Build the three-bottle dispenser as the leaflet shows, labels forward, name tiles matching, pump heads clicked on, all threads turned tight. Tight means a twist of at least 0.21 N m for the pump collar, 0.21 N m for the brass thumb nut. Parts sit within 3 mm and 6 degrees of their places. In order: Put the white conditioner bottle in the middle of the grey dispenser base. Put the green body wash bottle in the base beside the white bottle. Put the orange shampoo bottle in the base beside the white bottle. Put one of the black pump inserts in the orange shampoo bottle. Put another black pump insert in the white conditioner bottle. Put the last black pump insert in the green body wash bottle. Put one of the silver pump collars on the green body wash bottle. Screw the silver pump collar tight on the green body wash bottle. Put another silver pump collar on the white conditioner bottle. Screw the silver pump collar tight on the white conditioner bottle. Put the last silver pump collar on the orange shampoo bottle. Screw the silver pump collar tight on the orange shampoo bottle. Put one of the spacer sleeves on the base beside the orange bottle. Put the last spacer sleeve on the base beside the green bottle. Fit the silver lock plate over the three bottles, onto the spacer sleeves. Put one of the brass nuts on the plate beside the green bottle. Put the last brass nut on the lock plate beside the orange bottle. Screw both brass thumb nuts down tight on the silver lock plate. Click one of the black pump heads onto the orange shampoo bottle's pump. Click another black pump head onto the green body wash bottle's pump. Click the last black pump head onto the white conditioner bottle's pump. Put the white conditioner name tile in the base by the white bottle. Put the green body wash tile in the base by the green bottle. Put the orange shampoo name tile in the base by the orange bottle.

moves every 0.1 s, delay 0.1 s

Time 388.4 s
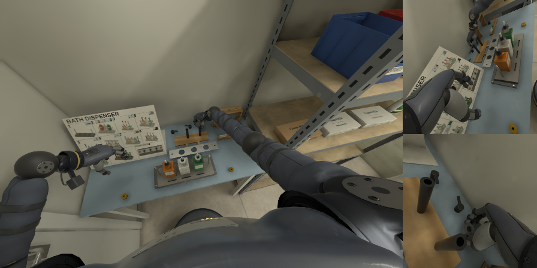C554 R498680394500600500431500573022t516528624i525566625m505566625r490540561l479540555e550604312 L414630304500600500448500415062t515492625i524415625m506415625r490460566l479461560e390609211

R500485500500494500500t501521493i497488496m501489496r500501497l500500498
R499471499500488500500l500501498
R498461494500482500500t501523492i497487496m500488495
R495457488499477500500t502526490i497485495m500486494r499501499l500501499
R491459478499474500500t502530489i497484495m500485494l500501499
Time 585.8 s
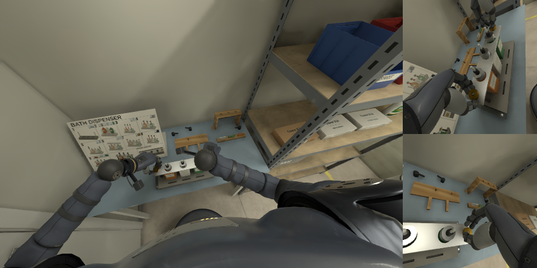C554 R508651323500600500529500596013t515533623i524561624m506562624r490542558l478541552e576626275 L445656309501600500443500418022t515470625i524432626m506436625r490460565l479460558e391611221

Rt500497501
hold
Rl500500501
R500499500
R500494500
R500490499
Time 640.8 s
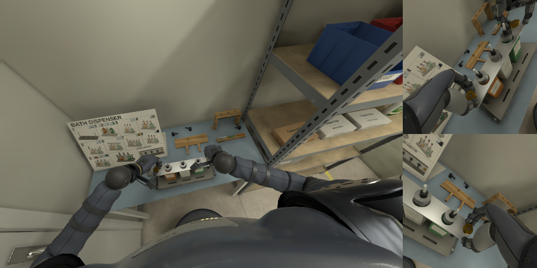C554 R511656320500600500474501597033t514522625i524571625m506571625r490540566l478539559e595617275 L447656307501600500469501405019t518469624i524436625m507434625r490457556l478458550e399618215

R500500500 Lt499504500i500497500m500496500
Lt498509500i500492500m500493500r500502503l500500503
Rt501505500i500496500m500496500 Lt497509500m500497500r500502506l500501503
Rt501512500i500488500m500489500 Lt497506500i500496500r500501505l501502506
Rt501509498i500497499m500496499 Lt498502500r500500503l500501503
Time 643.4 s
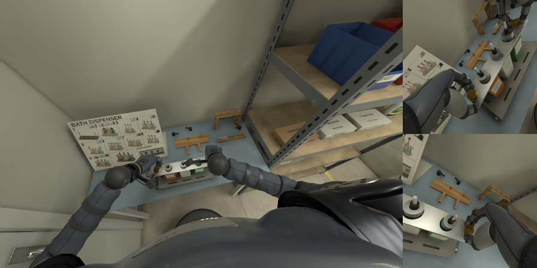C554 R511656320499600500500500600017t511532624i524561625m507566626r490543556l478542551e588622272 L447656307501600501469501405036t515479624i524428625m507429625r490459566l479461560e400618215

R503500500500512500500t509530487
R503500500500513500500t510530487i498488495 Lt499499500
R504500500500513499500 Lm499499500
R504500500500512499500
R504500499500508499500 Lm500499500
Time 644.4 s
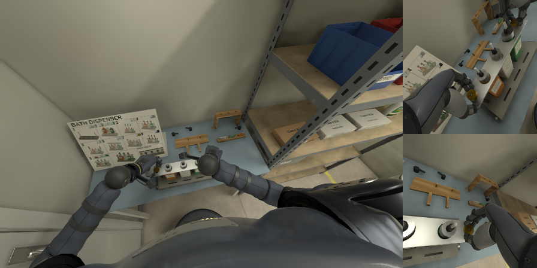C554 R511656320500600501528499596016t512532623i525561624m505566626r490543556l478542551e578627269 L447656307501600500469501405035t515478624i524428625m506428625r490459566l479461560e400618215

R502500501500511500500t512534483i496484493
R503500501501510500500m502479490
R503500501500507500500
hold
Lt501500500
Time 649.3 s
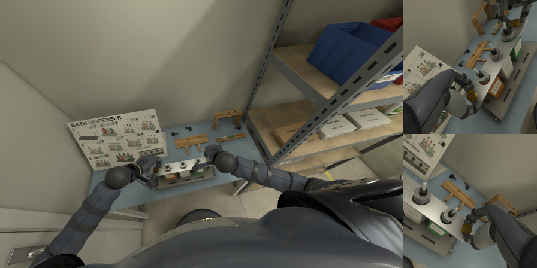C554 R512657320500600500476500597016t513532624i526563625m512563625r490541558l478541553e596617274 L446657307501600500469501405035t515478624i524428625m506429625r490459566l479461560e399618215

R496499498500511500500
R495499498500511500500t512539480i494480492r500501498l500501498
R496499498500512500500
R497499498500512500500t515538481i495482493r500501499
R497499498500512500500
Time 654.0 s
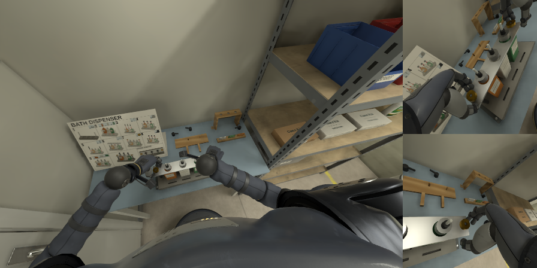C554 R513657320502600501536498593043t515518624i524577626m506576625r490540566l479539559e576628267 L446656307501600501469501405035t515478624i524428625m506429625r490459566l479461560e399617215

R494480504499500503500 L501483500500499500500
R489477514501500504500t500501500m500499500 L496474499500494500500
R484489530502501505500t501511498i499494499m500495498r500500499l500500499 L485470498499488501500
R481502544502501507500t500502500i500497500m500497500r499500500l500499500e485497520 L476472498499484501500
R481509549503501508500t500509499i499495499m500495499r500500499e487496520 L471477499500484500500
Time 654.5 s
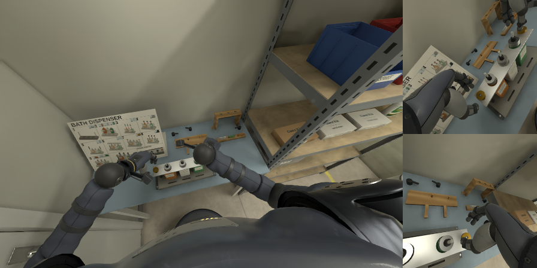C554 R506650330495600502537500593035t516523624i524573625m506573624r490540566l479539559e570628272 L442645307500600500482500402037t515479624i524427625m506428625r490459566l479461560e398617216

R481513549504501509500t501522494i499488498m500489497r500500498l500500498e487496518 L471482499499485500500
R481514548504501509500t500502500i500498500m500499500r500500501l500501500e485496517 L474485498499487500500
R481514548503501509500t499493502r500500501l500500501e484494519 L481489498500490501500
R480514548503501508500e489488527 L491495499
R481514549504501508500m500502501e488486528
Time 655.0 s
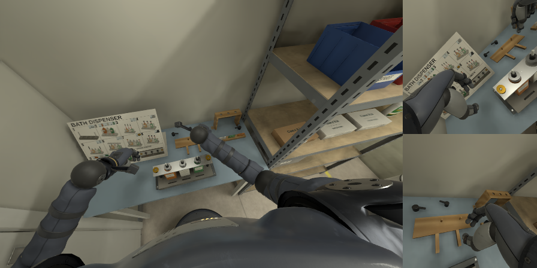C554 R495657357479598507539501592027t515527624i523569625m506570625r490540566l479539560e562625283 L429636306500600500505500400037t515479624i524427625m506428625r490459566l479461560e396615214

R482515550504501509500t500498500e483488523
R481516549504501509500e478489520
R481517546504501508500e474488519
R483521541504501508500e473487517
R487526533504501508500e475487514
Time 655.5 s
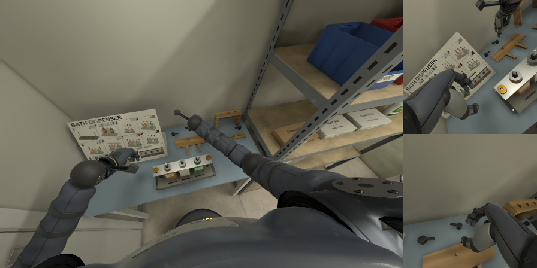C554 R484666383465593514540502592032t515523624i524570625m506571625r490540566l479539560e551618297 L429636306500600500505500400037t515479624i524427625m506428625r490459566l479461560e396615214

R492529522503501506500e478490509
R497528511502501504500
R499522503
R500511500501500501500
hold
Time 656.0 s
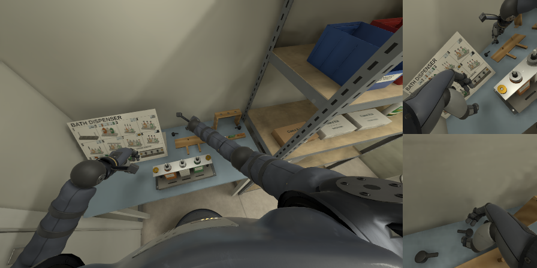C554 R480679392458589517541502591032t515523624i524570625m506571625r490540566l479539560e540613301 L429636306500600500505500400037t515479624i524427625m506428625r490459566l479461560e396615214

hold
hold
R505507501501500499500
R508514503502500499500
R505517502
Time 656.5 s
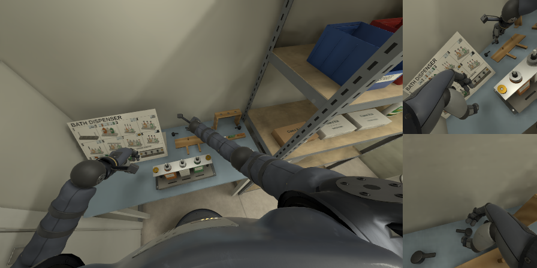C554 R482681392458589518541500591032t515523624i524570625m506571625r490540566l479539560e540613301 L429636306500600500505500400037t515479624i524427625m506428625r490459566l479461560e396615214

R501514500
R500508500
R501503500
hold
Rt500505500i500497500m500496500
Ri500496500m500495500
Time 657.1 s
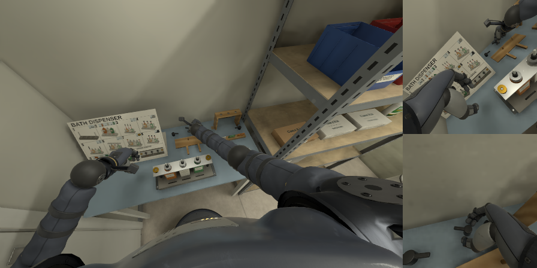C554 R483686393458589519541500591032t515523624i524570625m506571625r490540566l479539560e537611302 L429636306500600500505500400037t515479624i524427625m506428625r490459566l479461560e396615214

R500500500t500505500i500496500
Rt500505500i500496500m500495500
Rt500504500i500496500m500495500
Rt500504500i500496500m500495500
Rt500505500i500496500m500495500
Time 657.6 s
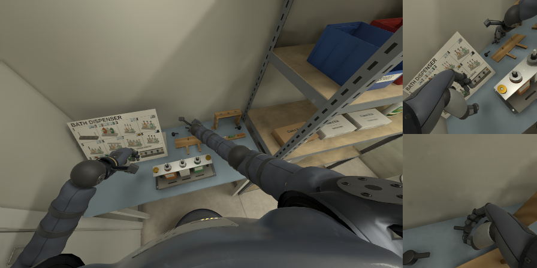C554 R483686393458589519541500591019t515530624i524565625m506564625r490540566l479539560e537611302 L429636306500600500505500400037t515479624i524427625m506428625r490459566l479461560e396615214

Rt500500499i500496500m500501500
Rt500503499i500499500m500499499
Rt501513496i499496498m500495497r500500498l500500498
Rt502523493i498492497m499489496r500500497l501500497
Rt503528489i498488495m499487494
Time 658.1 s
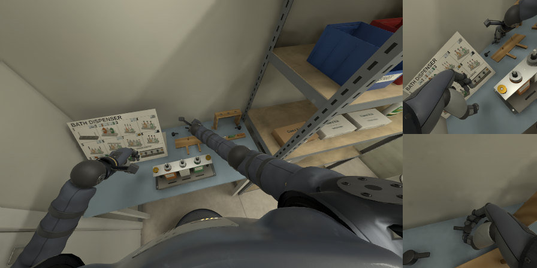C554 R483686393458589519541500591016t515531624i524562625m506562625r490540566l479539560e537611302 L429636306500600500505500400037t515479624i524427625m506428625r490459566l479461560e396615214

Ri498487496r500500497l501501497
Rt503525490m500487495r500500497
Rl501500498
Ri498486495r500500497l500500498
hold
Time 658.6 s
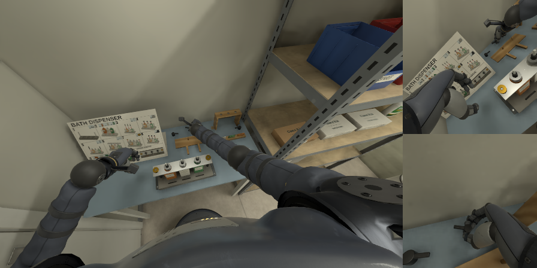C554 R483686393458589519541500591013t515533624i524562625m506561625r490540561l479540555e537611302 L429636306500600500505500400037t515479624i524427625m506428625r490459566l479461560e396615214

R500498500500499500500t502525490r500500497l500500498
R499487497500494500500
R498475491500488500500r500501498l500501498
R496471480500481500500e542511495
R493472471500476500500e545506498
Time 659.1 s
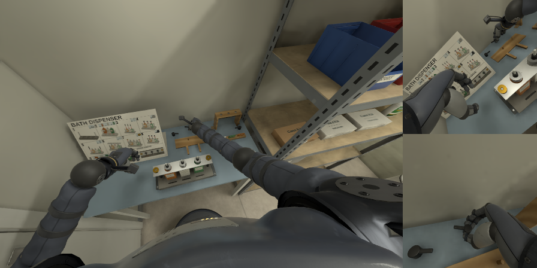C554 R482680391457589515532500595013t515533624i524562625m506561625r491540558l479540553e544614300 L429636306500600500505500400037t515479624i524427625m506428625r490459566l479461560e396615214

R491475465500473500500r499501499l500501499
R489477462499472500500
R488477462499472500500
R488477462499472501500m499487494r500502499
R488478462499472501500
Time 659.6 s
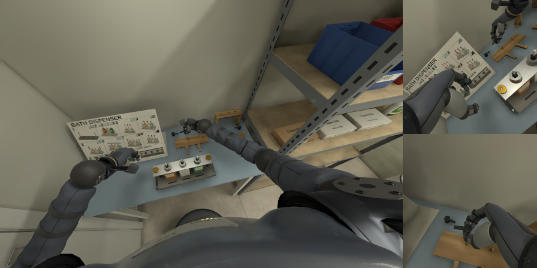C554 R477666371456590493484499599013t515533624i524562625m506561625r490541557l478541551e565614301 L429636306500600500505500400037t515479624i524427625m506428625r490459566l479461560e396615214

R488478462499472500500
R488477462500472500500
R488477462499472500500e510481516
R488478462499472500500e504482516
R488477462499472501500
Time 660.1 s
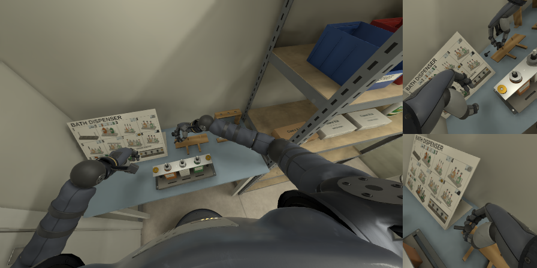C554 R470654349465590472437500577013t514533624i524562625m506561625r490543556l478541551e574606307 L429636306500600500505500400037t515479624i524427625m506428625r490459566l479461560e396615214

R488477462499472500500
R487477462500472500500
R486477462500472500500
R486479461499473500500
R487483463499475500500
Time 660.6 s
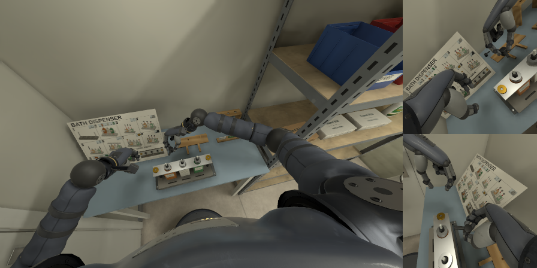C554 R465642327484590458406500535013t514533624i524562625m506561625r490543556l478541551e570600314 L429636306500600500505500400037t515479624i524427625m506428625r490459566l479461560e396615214

R489489467499478500500
R492502478500484500500
R496512488500490500500
R499510495499495500500
hold
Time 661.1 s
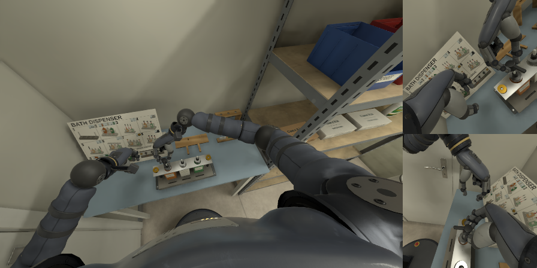C554 R460640312500589455400500500013t514533624i524562625m506561625r490543556l478541551e561600316 L429636306500600500505500400037t515479624i524427625m506428625r490459566l479461560e396615214

R500500500t504524491
hold
hold
R501500500503503501500
R502501499504506501500
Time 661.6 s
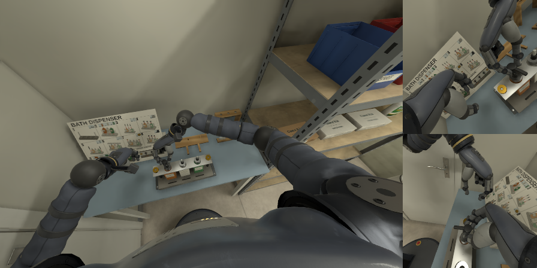C554 R460641312501589455400500498013t515533624i524562625m506561625r490543556l478541551e560600315 L429636306500600500505500400037t515479624i524427625m506428625r490459566l479461560e396615214

R502502499503504501500
R501503500
R500504500
R499504500
hold
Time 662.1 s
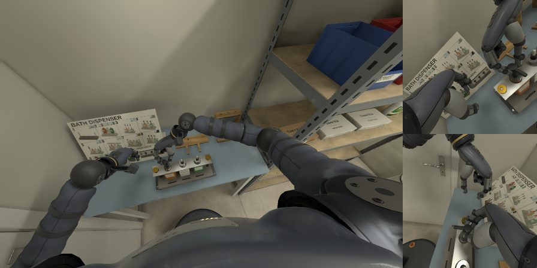C554 R460642312497591459400498504013t515533624i524562625m506561625r490543556l478541551e563601314 L429636306500600500505500400037t515479624i524427625m506428625r490459566l479461560e396615214

hold
hold
R501504500i497486494m500488494
R500506500
R500507500
R500506499
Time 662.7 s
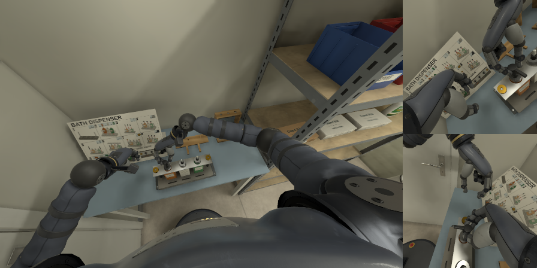C554 R460643312497591459400498504013t516533624i524562625m506561625r490543556l478541551e563601314 L429636306500600500505500400037t515479624i524427625m506428625r490459566l479461560e396615214

R501507499
R501509499
R501510500500500499500t501525490i498486495m500489495
R501511499
R501512499
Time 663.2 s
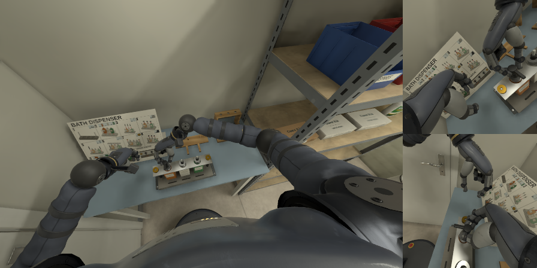C554 R460644313496591459400498504013t517532624i524562625m506560624r490543556l478541551e562602314 L429636306499600500505500400037t515479624i524427625m506428625r490459566l479461560e395615214

R501510499
R501510499t499526490m499490496
hold
hold
hold
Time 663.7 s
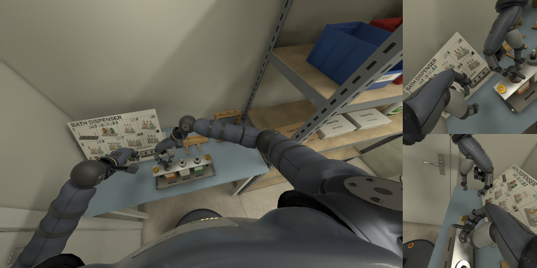C554 R460646313496591459400498504013t517533624i525561625m506560624r490543556l478541551e562602314 L429636306499600500505500400037t515479624i524427625m506428625r490459566l479461560e395615215

R501505500
R501502500t499519493i497490496m500493497
R501501499t500507498i499496499m500497499
Rt501499500i500501500m500501500
R501502500t501498500i501502500m500502500
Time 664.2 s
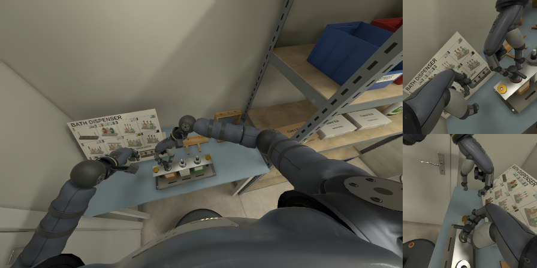C554 R460645312497591459400498504013t516532624i524562625m506560624r490543556l478541551e563602313 L429636306500600500505500400037t515479624i524427625m506428625r490459566l479461560e396615214

Rt501497500i500503500m500503500
Rt500496500i500504500m500504500
Rt499492500i500508500m500509500r500498504l500500503
Rt499494500i500506501m500507501r500499504l500499503
Rt499496500i499503501r500498507l501498506
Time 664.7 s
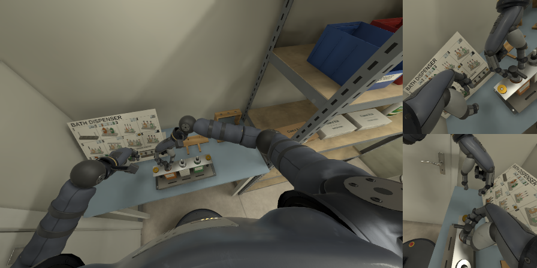C554 R461646312497591459400499504024t516527624i525567625m506566624r490542557l478541551e563602313 L429636306500600500505500400037t515479624i524427625m506428625r490459566l479461560e396615214

Rl500499503
Rr500500504l500500503
Rr500500502l500500502
Rr500500502
hold
Rr500500502l500500501
hold
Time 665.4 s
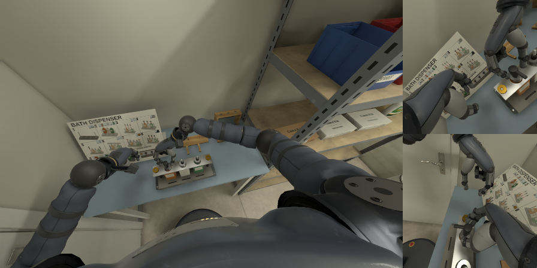C554 R461646312497591459400499504032t515523624i524570626m506570625r490541565l478540558e563602313 L429636306500600500505500400037t515479624i524427625m506428625r490459566l479461560e396615214

Re499505495
Re496514488
Rl501499501e494518484
Re493518483
Re494513487
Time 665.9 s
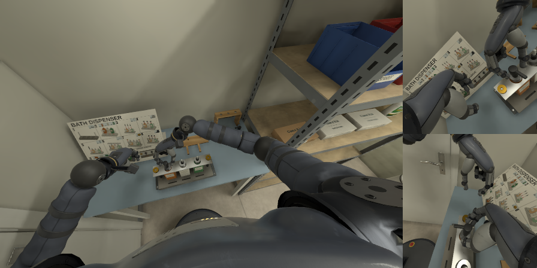C554 R461646312497591458400499504032t515523624i524570626m506570625r490541566l479539559e561607309 L429636306500600500505500400037t515479624i524427625m506428625r490459566l479461560e396615214

hold
hold
hold
R503486502500503500500
R509475506500508500500
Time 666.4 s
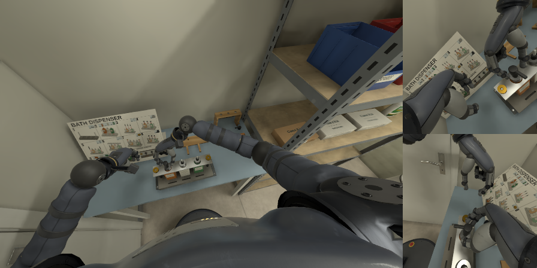C554 R461645312497591458400499504032t515523624i524570626m506570625r490541566l479539560e560611306 L429636306500600500505500400037t515479624i524427625m506428625r490459566l479461560e396615214

R523482516500516500500
R536497525499523500500
R543506530499527500500
R545510531499528500500
R544512531500528500500
